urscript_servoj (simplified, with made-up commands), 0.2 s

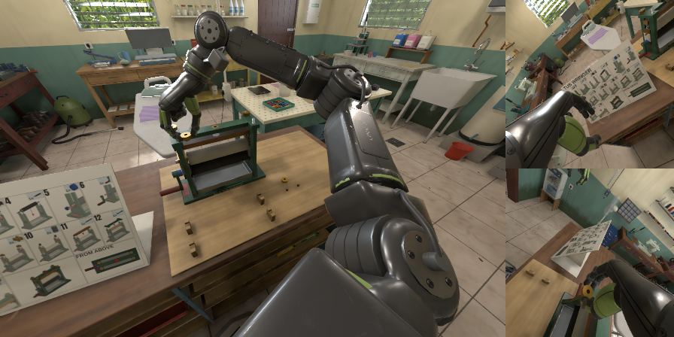R joints 114 49 -90 87 124 -76 -30, 486 -176 303, 0 1 -100, 31 95 1, 19, tips 16 32 124, 24 66 125, 6 66 125, -10 43 56, -22 42 51. L joints 131 82 -84 119 103 -94 26, 352 330 340, 0 0 -100, -97 26 0, 40, tips 14 -20 124, 24 -74 126, 7 -75 125, -10 -40 66, -22 -40 59. Torso joints 432. Base. Head -41 42. Camera 85 -54 528, 56 -49 -67, -65 -76 0
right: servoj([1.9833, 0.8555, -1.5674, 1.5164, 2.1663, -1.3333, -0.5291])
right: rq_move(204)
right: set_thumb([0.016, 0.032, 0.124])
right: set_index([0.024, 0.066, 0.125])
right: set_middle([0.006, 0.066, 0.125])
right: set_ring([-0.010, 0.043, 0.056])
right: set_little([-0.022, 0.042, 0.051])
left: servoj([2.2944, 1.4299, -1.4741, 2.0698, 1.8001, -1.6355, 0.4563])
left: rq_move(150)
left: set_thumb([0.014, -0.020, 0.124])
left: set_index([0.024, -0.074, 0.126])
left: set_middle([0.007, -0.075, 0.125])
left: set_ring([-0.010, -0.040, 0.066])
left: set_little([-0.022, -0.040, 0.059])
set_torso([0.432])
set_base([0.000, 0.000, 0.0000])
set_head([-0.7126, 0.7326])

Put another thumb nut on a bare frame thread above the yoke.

right: servoj([1.9624, 0.7127, -1.5621, 1.2649, 2.2023, -1.3928, -0.6601])
right: rq_move(246)
right: set_thumb([0.017, 0.046, 0.119])
right: set_index([0.023, 0.057, 0.123])
right: set_middle([0.006, 0.059, 0.123])
right: set_ring([-0.010, 0.042, 0.056])
right: set_little([-0.021, 0.042, 0.051])
left: servoj([2.2934, 1.4303, -1.4748, 2.0701, 1.8000, -1.6346, 0.4564])
left: rq_move(149)
left: set_thumb([0.015, -0.019, 0.124])
left: set_ring([-0.010, -0.040, 0.065])
left: set_little([-0.021, -0.040, 0.059])
set_base([0.000, 0.000, -0.0002])
